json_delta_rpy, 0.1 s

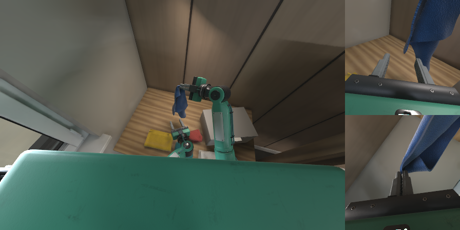R 583 -26 1257, 57 73 -38, -68 17 -71, 2. L 499 1 1010, 92 34 -21, 35 -94 1, 56. Base. Head 3 58. Camera 122 4 1702, 53 3 -85, 5 -100 0

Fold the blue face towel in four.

{"right": {"position": {"x": 0.2, "y": -0.5, "z": -0.1}, "grip": 0.00}, "left": {"position": {"x": 0.9, "y": 0.9, "z": -0.8}}}
